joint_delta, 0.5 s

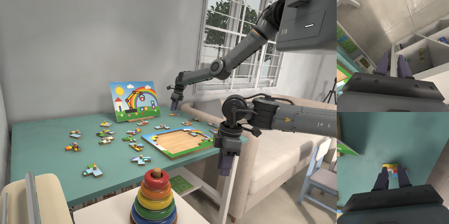R joints 33 18 53 44 31 -66 122, 456 -661 51, 15 -7 -99, -44 -90 -1, 28. L joints -18 10 -26 114 8 -93 19, 291 134 73, 0 0 -100, 0 100 0, 28. Torso joints 518. Base. Camera 482 690 408, 1 -96 -27, -100 -3 8

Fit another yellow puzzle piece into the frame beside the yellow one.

R506508508473487528510500 L500500500500500499500500 B500500500
